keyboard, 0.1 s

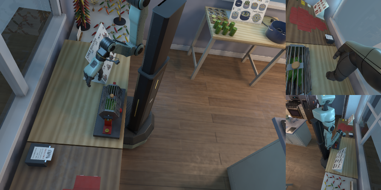R -154 1054 809, -2 100 0, -68 -1 -73, 39, tips 20 16 148, 19 96 150, 8 53 90, -13 48 80. Base. Camera 1352, 12 81 57, 99 -15 0

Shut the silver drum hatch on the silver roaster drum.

esc
